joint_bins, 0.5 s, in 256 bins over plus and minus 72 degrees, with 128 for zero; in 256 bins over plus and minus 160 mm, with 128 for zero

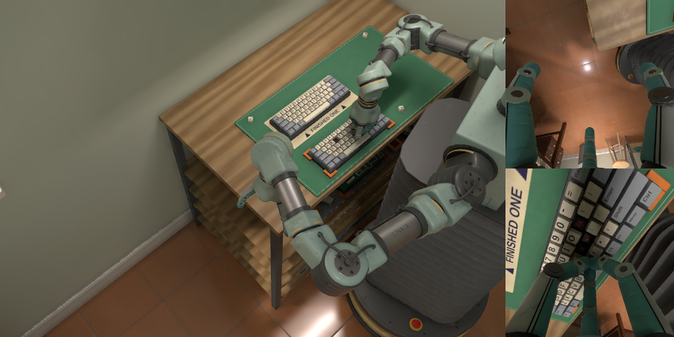R joints 71 21 -84 119 -147 120 71, 375 -39 48, 0 0 -100, -96 28 0, 0, tips 0 -7 146, 5 3 145, -5 3 145. L joints 119 73 -104 107 -122 126 -100, 402 434 245, 0 0 -100, 0 -100 0, 142, tips 0 82 147, 71 -41 147, -71 -41 147. Torso joints 343. Base. Camera 57 947 1386, 33 -43 -84, -82 -57 -4

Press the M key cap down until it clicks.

133 130 132 132 133 132 128 33 128 96 140 161 148 146 95 147 146 129 129 128 129 128 128 128 255 128 128 128 128 128 128 128 128 128 128 128 128 128
